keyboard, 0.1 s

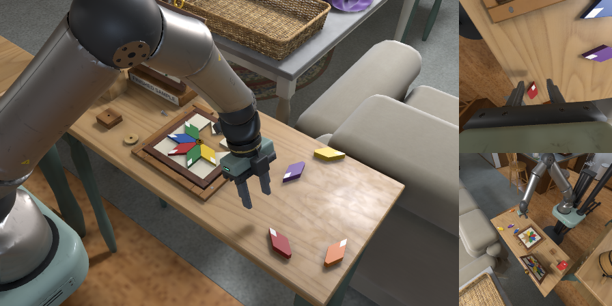R 59 736 579, 21 95 -23, 74 0 67, 46. Base. Camera 809, 0 72 69, 100 0 0

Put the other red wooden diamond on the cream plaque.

> d11 f2 s18 q2
